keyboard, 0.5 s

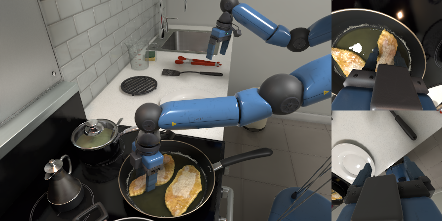R 231 417 1053, -13 99 5, 74 6 67, 94. L -75 568 446, -12 99 -8, -56 0 83, 48. Camera 585, -1 58 82, 100 2 0

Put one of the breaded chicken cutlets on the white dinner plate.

L> w1 x9
